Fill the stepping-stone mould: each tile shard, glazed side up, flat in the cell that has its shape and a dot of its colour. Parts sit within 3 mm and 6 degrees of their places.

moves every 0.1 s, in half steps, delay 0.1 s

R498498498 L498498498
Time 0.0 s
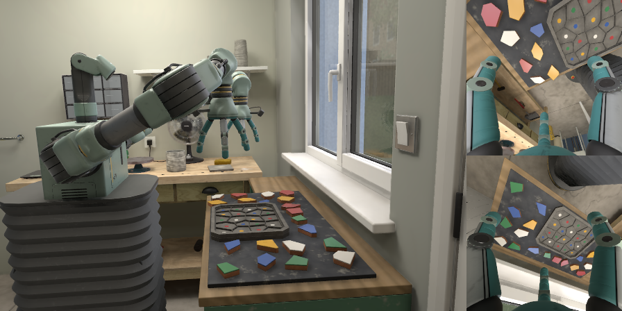C508 R491526490500600500492500600142t500418647i571541647m429541647e472486425 L506533597500600500508500400142t500582647i571459647m429459647e444493625

B501499505
B502496517
B504492533
B506488548
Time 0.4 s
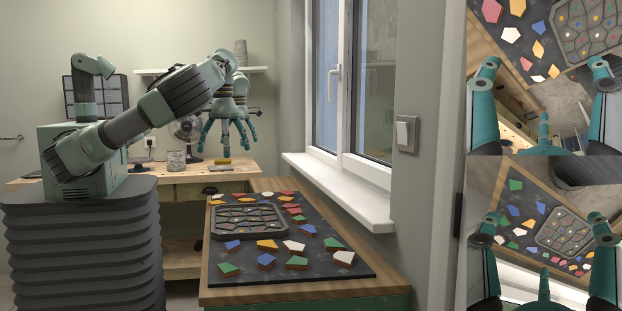C508 R492526493500600500489500599142t500418647i571541647m429541647e474486426 L504533601500600500511500401142t500582647i571459647m429459647e442493626

B508485560
B509484567
L497496496 B509483570
B509483569
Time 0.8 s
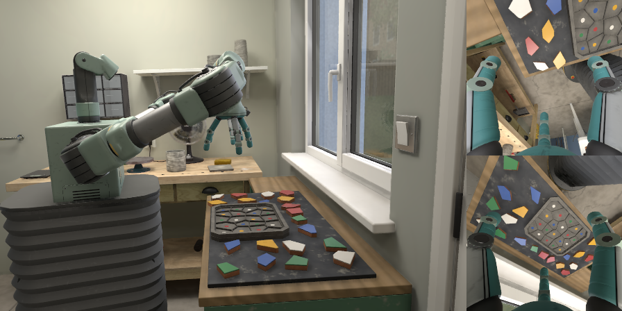C508 R497526507500600500471500596142t500418647i571541647m429541647e489486437 L489533615500600500529500404142t500582647i571459647m429459647e425493629

B508485564
B507488553
B505491540
B503494524
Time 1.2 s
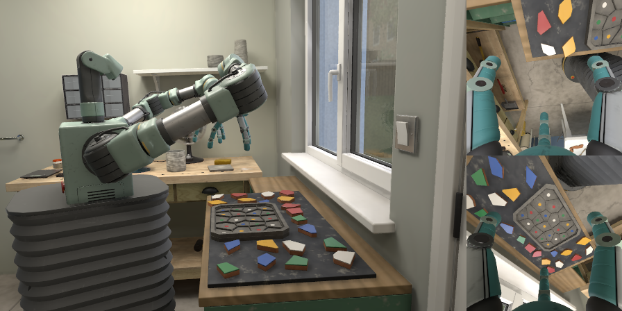C508 R499526522500600500455500589142t500418647i571541647m429541647e505486453 L472533627500600500545500411142t500582647i571459647m429459647e406493630

hold
hold
hold
hold
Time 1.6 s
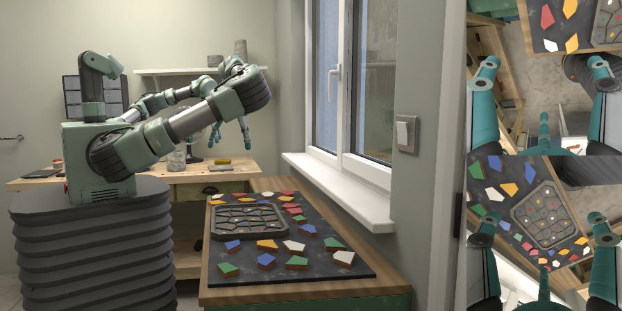C508 R499526524500600500452500588142t500418647i571541647m429541647e508486457 L470533629500600500548500412142t500582647i571459647m429459647e401493629

hold
R508510501500492500500t500502500i498499500m502499500 Lt500497500i498501500m502501500
R519524503500486500500t500511500i491495500m509495500 Lt500489500i490506500m510506500
R536544508500476500500t500512500i490494500m510494500 Lt500488500i490506500m510506500
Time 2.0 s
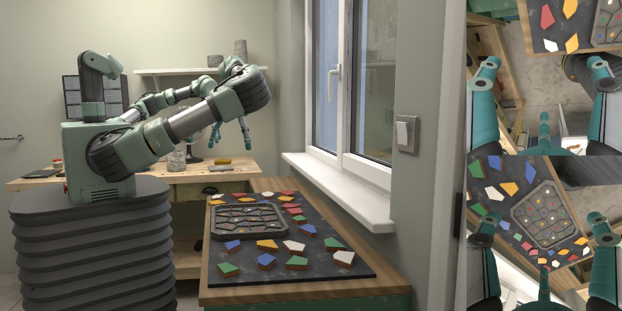C508 R500527525500600500451500587142t500420647i569540647m431540647e508486457 L470533629500600500548500412142t500580647i570460647m430460647e401493629

R551560512500470500500t500510500i491495500m509495500 Lt500490500i490506500m510506500
R566578517500466500500t500507499i491495499m509495499 Lt500493500i491505500m509505500
R574590520502464500500t500506500i491495500m509495500 Lt500494500i490506500m510505500
R581598521502464500500t500505500i491495500m509495500 Lt500495500i490505500m510505500
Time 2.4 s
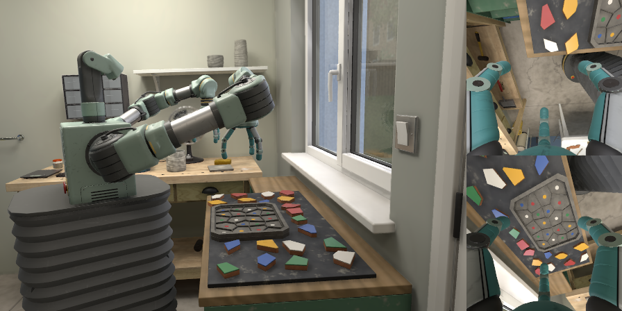C508 R509538527499600500437500577116t500433647i557533647m443533647e510491458 L470533629500600500548500412115t500567647i556467647m444467647e401493629

R583600523502466498500t500506500i490494500m510494500 Lt500494500i491505500m509506500
R583600523500466498500t500507500i490494500m510494500 Lt500493500i490506500m509506500
R583600523500466498500t500508500i490494500m510494500 Lt500492500i490506500m510506500
R583600523500464498500t500508500i490494500m510494500 Lt500492500i490506500m510506500
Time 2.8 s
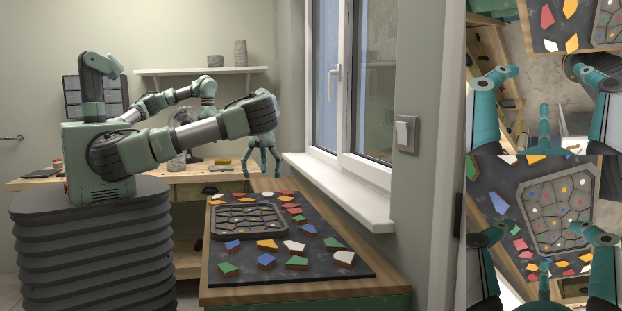C508 R523555531499600500422500563093t500441647i545526647m455526647e513501461 L470533629500600500548500412092t500559647i545474647m455474647e401493629

R583600523502464498500t500508500i490494500m510494500 Lt500492500i490506500m510506500
R583600523502464500500t500508500i490494500m510494500 Lt500492500i496503500m504502500
R583598523502466500500t500508500i495497500m505497500 Lt500492500i495503500m505503500
R581592521502466498500t500511500i496498500m504498500 Lt500489500
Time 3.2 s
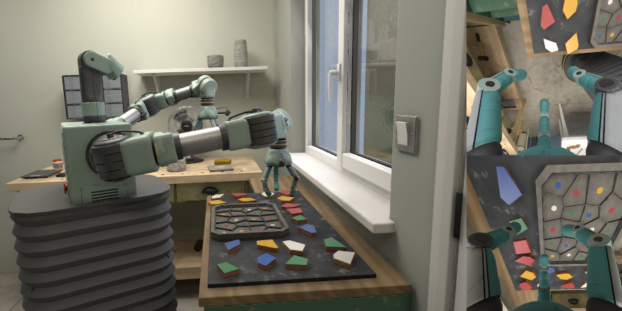C508 R538572535499600500411500545069t500451647i534519647m466519647e514510467 L470533629500600500548500412071t500549647i536480647m464479647e401493629

R574584520502464498500t500512500 Lt500497499i494503499m506503499
R566566517502464498500t500503499i493496498m507496498 Lt500488498i483510495m517510495
R555550515500466498500t500510497i483490494m517490494 Lt500498500i499501500m501501500
R540534510500470498500t500503499i496498499m504498499 Lt500489499i492504498m508505498
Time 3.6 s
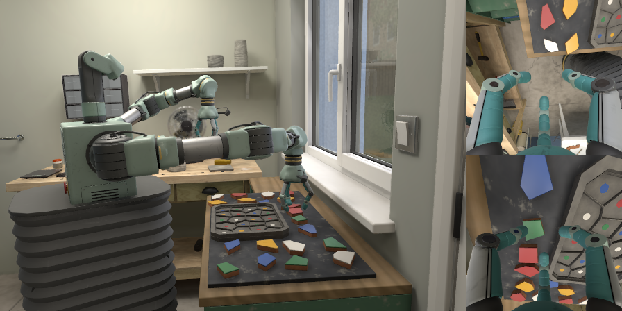C508 R550587539499600500403499526055t500461646i529517646m471517646e512520478 L470533629500600500548500412048t500538646i525486645m474485645e401493629

R525524506502474498500t500510498i493496498m507496498 Lt500501501i509495502m492495502
R512514500t500499502i510506503m490506503
hold
R499500496500498500500
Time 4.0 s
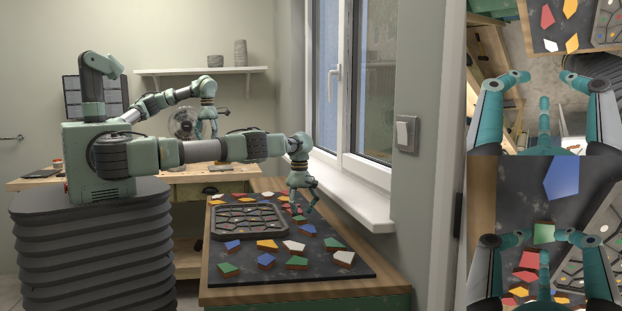C508 R555591540500600500401500512045t500467646i525515645m475515645e510524486 L470533629500600500548500412056t500537647i531482646m470482646e401493629

Li501499500
Rt500499500
hold
hold
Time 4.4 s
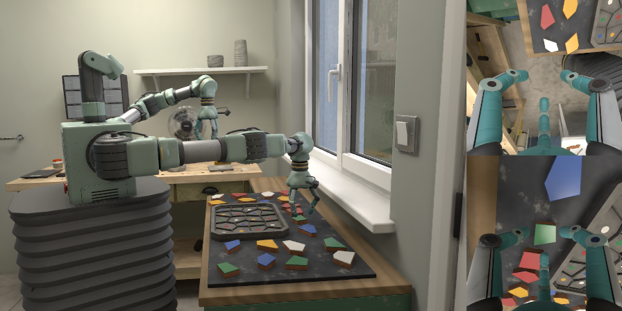C508 R556591540500600500401500512056t500464647i531518646m469518646e510524486 L470533629500600500548500412059t500538647i533481647m468481647e401493629

hold
R495496495
R495494493 L497494494
R495494493 L497494492
hold
R495496495
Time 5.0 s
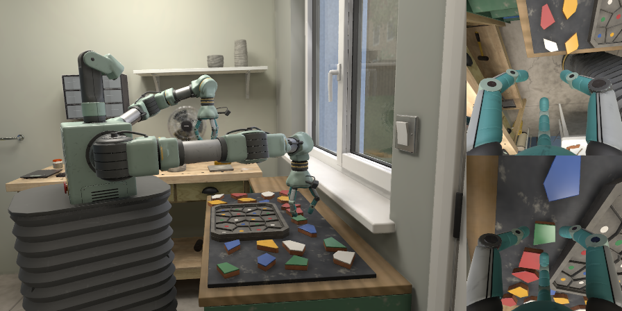C508 R555591540500600500401500512056t500464647i531518646m469518646e510524486 L469533628500600500548500412059t500538647i533481647m468481647e401493629

hold
hold
R497500496
R495514497
R495530497
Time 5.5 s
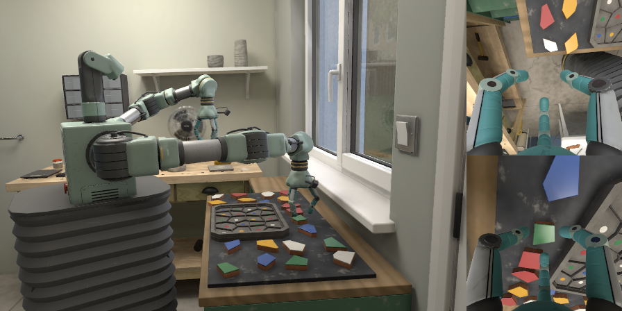C508 R555591540500600500401500512056t500464647i531518646m469518646e510524485 L469533628500600500548500412059t500538647i533481647m468481647e401493629

R495540497
R497536496
R497524496
R495510497
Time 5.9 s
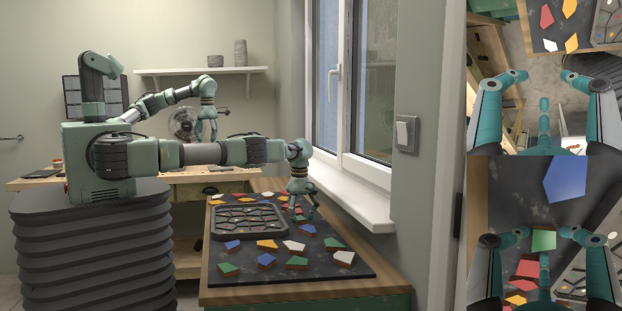C508 R555597540500600500401500512056t500464647i531518646m469518646e510528486 L469533628500600500548500412059t500538647i533481647m468481647e401493629

hold
hold
hold
R497498496t500505500i497498500m503498500
Ri496498500m504498500
